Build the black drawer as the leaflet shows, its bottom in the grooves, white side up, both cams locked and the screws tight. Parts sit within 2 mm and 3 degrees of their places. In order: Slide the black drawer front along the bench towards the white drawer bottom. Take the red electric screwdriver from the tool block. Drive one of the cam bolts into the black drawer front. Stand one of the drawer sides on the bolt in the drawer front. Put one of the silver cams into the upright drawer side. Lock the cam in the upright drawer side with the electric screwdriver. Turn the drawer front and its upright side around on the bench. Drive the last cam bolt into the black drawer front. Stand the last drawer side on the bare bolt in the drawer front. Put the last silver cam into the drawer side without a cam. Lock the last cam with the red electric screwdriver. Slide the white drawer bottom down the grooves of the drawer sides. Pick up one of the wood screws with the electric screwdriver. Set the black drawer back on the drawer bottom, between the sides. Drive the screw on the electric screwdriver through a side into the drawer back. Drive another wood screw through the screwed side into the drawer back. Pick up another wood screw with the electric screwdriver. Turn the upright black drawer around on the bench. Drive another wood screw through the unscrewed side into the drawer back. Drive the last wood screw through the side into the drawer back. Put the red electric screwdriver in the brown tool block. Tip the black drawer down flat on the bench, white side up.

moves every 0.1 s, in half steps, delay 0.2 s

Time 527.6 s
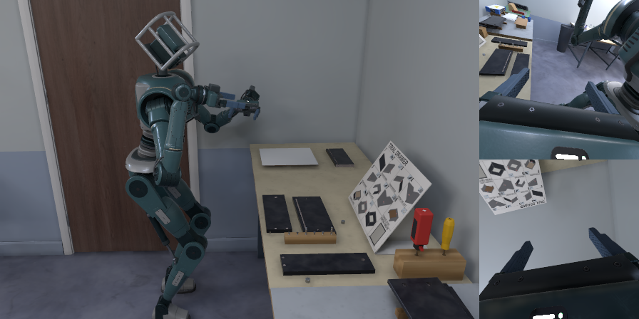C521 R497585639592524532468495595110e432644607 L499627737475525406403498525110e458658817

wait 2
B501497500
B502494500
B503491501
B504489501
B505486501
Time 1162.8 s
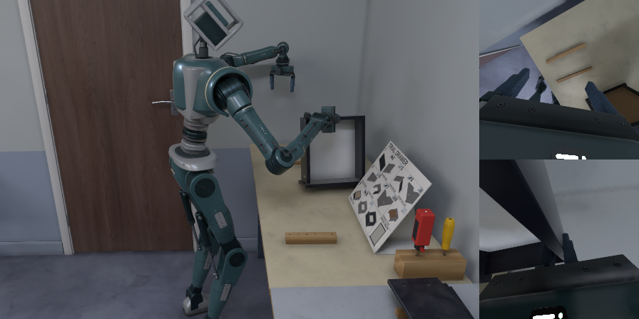C521 R603624719551524583496405530015e534634617 L552611812501600502581500442110e479577815

R486522574473498497500
R486528574473498497500
R486532571473498497500
R487538568470496496500
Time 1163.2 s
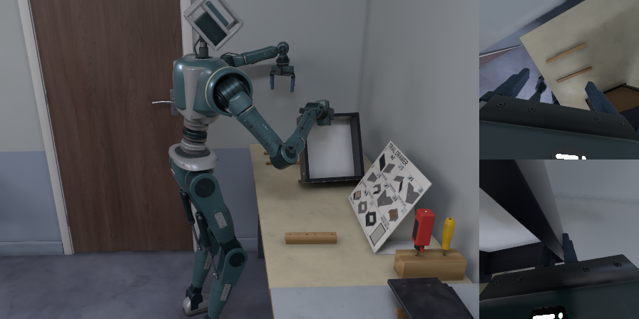C521 R601627735552539576493413550015e540634634 L552611812501600502581500442110e479577815

R489548557469496498500
R491556543466498497500
R495566531463500497500e500492556
R496572522463500497500e491498553
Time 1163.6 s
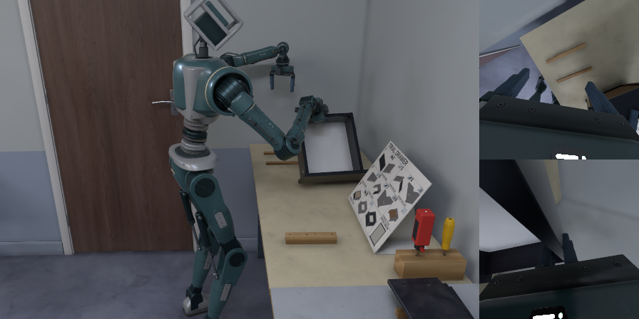C521 R599634749553554566490427568015e543630649 L552611812501600502581500442110e479577815

R498574511466498497500e492498540
R499578498466498497500e495498528
R500582490466500497500
R500584490467500499500
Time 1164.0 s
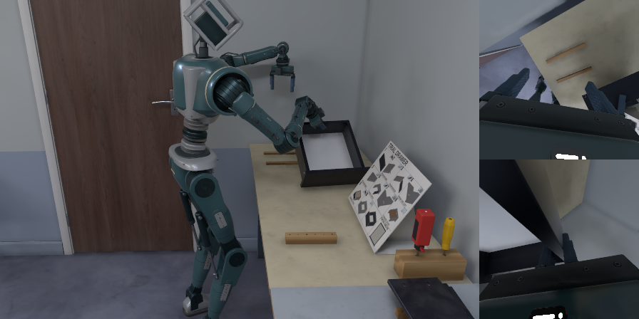C521 R598648753556568547487450586015e542629659 L552611812501600502581500442110e479577815

R500582490469500498500
R498576494473498500500
R499568498476500500500
R497558502481500501500
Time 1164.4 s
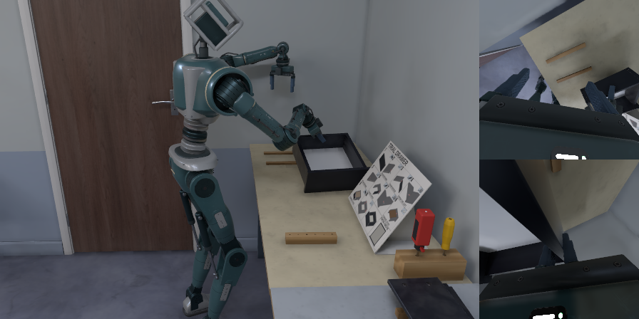C521 R598665750559576527486476596015e541628666 L552611812501600502581500442110e479577815

R497548502486500500500
R497534502491500501500
R498518504497500502500
R500508503
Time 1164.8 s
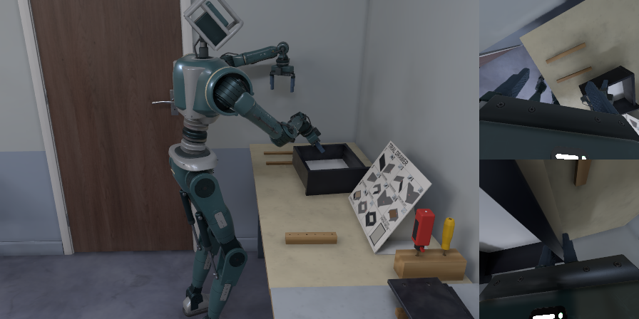C521 R598677751561578515485493599015e538626673 L552611812501600502581500442110e479577815

hold
hold
R498498501
hold
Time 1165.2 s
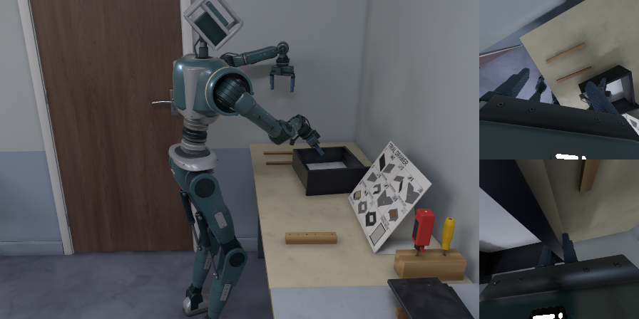C521 R598679751561578513486495599015e538626674 L552611812501600502581500442110e479577815

hold
R498508504503500505500
R496516505501500504500
R497522507498500504500
R497522507498500504500
R496518505501500504500
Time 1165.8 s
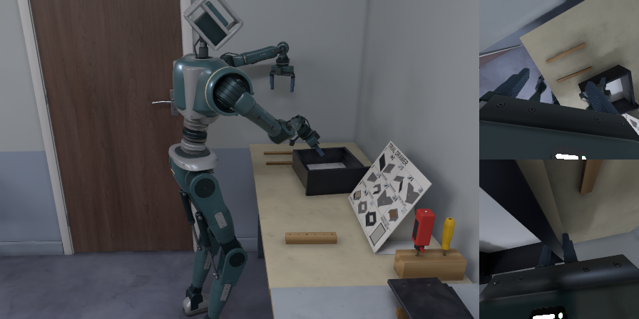C521 R598681752562578511485498599015e537625678 L552611812501600502581500442110e479577815

R497512502503500505500
R497514502
hold
hold
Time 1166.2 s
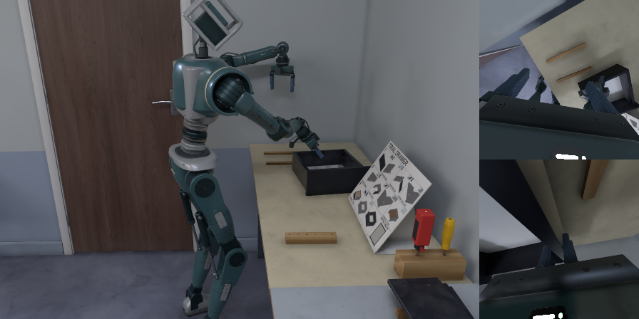C521 R598683752562578509486501599015e536624680 L552610811501600502581500442110e479577815

R497508502
R497504502500500503530
hold
hold
hold
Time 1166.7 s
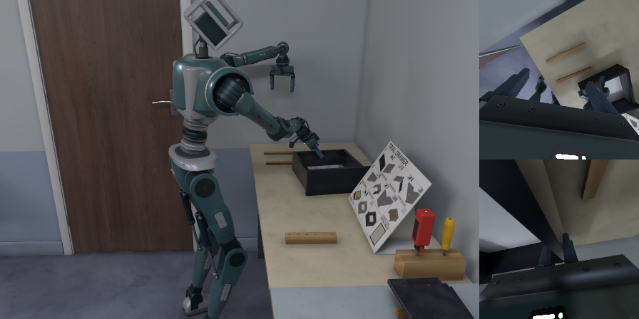C521 R598683753562578508485501599024e536624681 L552611812501600502581500442110e479577815

hold
hold
R499496498
R483476497
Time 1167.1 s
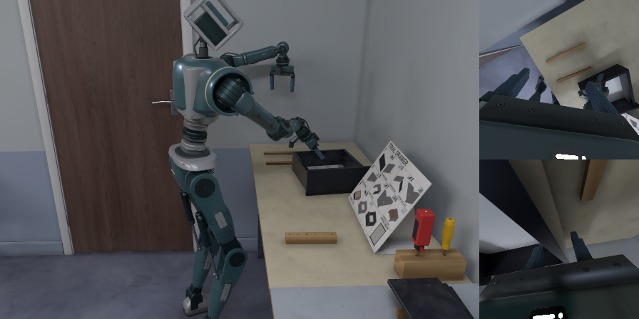C521 R598683753561579508486501599045e536624680 L552611812501600502581500442110e479577815

R467456494
R456444490
R451440483
R448434471
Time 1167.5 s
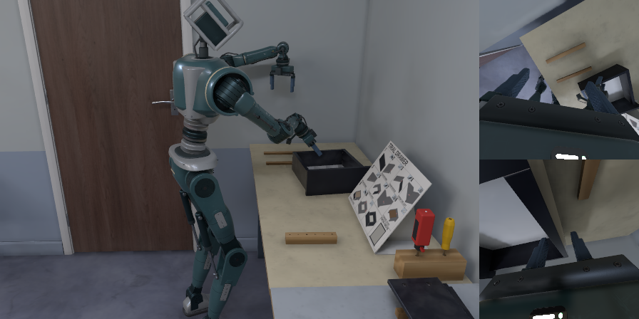C521 R592675751561579509486500599045e537627675 L552611812501600502581500442110e479577815

R441430458
R440430449
R439430445
R442434446
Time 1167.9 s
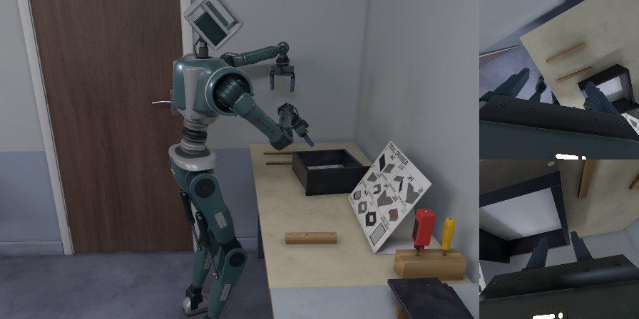C521 R580661744561579509485500599045e539630665 L552611812501600502581500442110e479577815

R448442451
R464460467
R483480483
hold
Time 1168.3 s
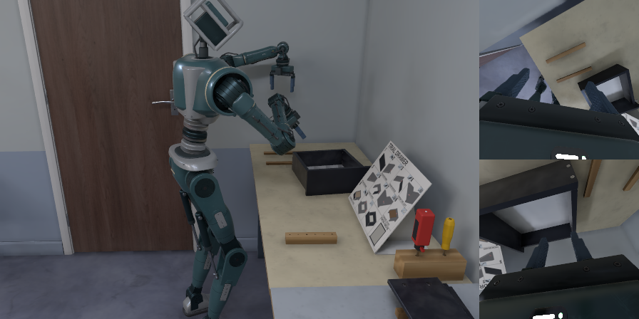C521 R569649734561579509485500599045e540632659 L552611812501600502581500442110e479577815

R499498498
R500500500500500500500
hold
R500500500
hold
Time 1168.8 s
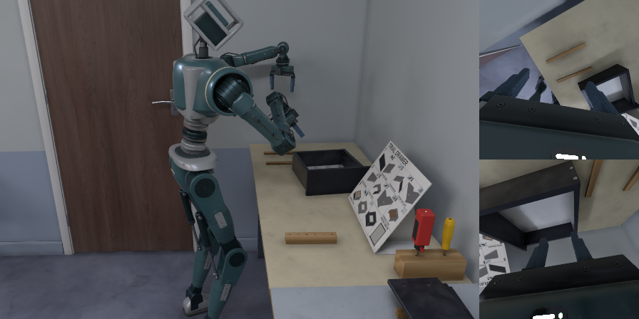C521 R568648733561579509486500599045e540632658 L552611812501600502581500442110e479577815

hold
hold
hold
hold
R500498500
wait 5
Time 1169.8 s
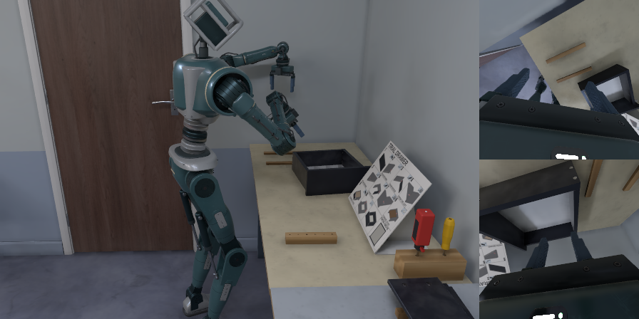C521 R568648733561579509486500599045e540632658 L552611812501600502581500442110e479577815

hold
hold
hold
hold
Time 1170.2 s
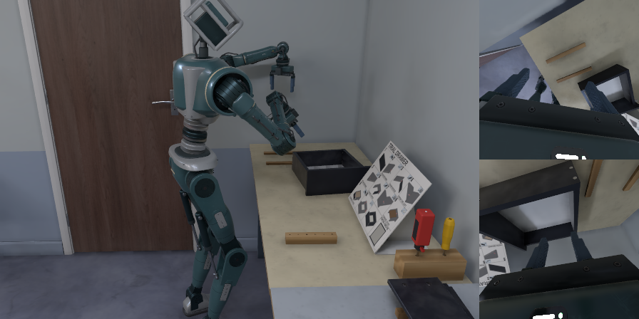C521 R568648733561579509486500599045e540632658 L552611812501600502581500442110e479577815

hold
hold
hold
hold
